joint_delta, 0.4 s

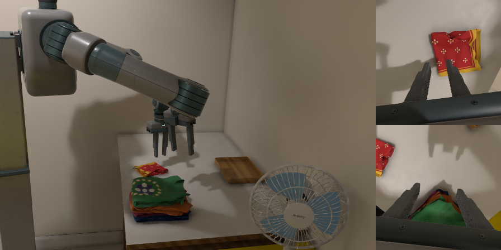R joints 68 45 -91 120 60 -84 52, 519 -214 972, 14 -4 -99, 42 -90 9, 80. L joints 71 17 -110 95 68 -68 4, 522 29 857, 0 0 -100, -99 -14 0, 34. Torso joints 889. Base. Camera -101 -1444 1539, 44 84 -32, 89 -44 5

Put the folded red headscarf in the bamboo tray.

R499500500499499501500500 L478485494447518525468497 B500500500
